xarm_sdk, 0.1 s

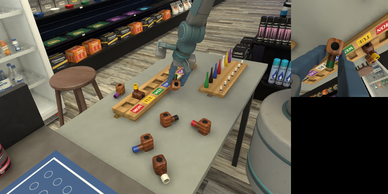R 542 86 90, 38 6 -92, 56 78 28, 37. Base. Camera -75 642 559, 69 -47 -55, -60 -80 -8
arm.set_servo_cartesian([542.3, 85.8, 89.7, 163.2, 15.1, 140.1])
arm.set_gripper_position(349)
base.move(0.0, 0.0, 0.0)

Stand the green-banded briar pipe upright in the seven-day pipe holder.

arm.set_servo_cartesian([545.5, 88.9, 90.1, 162.7, 17.0, 142.0])
arm.set_gripper_position(259)
base.move(0.1, 0.0, 0.0)
